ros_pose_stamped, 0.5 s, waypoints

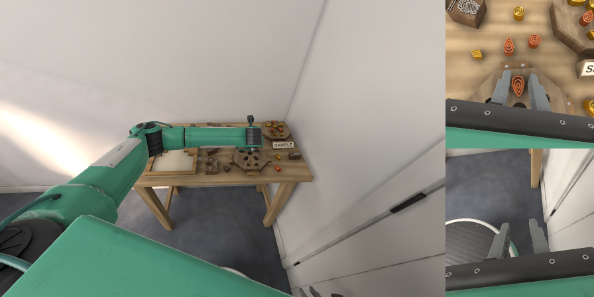R 257 -264 627, 59 26 -76, 43 -90 2, 30. L 732 74 862, 65 9 -75, 12 -99 -1, 28. Base. Head 18 45. Camera 130 25 1417, 67 22 -71, 31 -95 0
right_pose: {position: {x: 0.2565, y: -0.2636, z: 0.6270}, orientation: {x: -0.915, y: -0.210, z: -0.338, w: 0.067}}
right_gripper: {position: 0.0296}
left_pose: {position: {x: 0.7316, y: 0.0742, z: 0.8618}, orientation: {x: -0.934, y: -0.055, z: -0.351, w: 0.027}}
left_gripper: {position: 0.0276}
base: {forward: 0.0000, left: 0.0000, turn_left: 0.000}
head: {pan: 0.312, tilt: 0.790}

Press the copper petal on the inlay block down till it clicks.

right_pose: {position: {x: 0.2564, y: -0.2630, z: 0.6273}, orientation: {x: -0.915, y: -0.210, z: -0.338, w: 0.066}}
left_pose: {position: {x: 0.7307, y: 0.0740, z: 0.8654}, orientation: {x: -0.936, y: -0.052, z: -0.348, w: 0.024}}
left_gripper: {position: 0.0000}
base: {forward: 0.0002, left: -0.0005, turn_left: 0.000}
head: {pan: 0.310, tilt: 0.788}
